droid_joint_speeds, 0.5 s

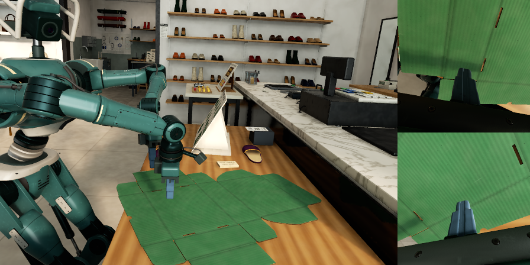R joints 100 31 -117 76 -67 68 -156, 544 -171 73, -4 16 -99, 23 -96 -17, 0. L joints 99 24 -109 107 -92 65 -63, 427 28 76, 11 -14 -98, 55 -82 17, 0. Torso joints 354. Base. Camera 745 -965 484, -15 95 -26, 98 17 5

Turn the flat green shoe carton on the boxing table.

[0.00, 0.00, 0.00, 0.00, 0.00, 0.00, 0.00, 0.99, 0.00, 0.00, 0.00, 0.00, 0.00, 0.00, 0.00, 1.00, 0.000, 0.075, -0.116, 0.026]
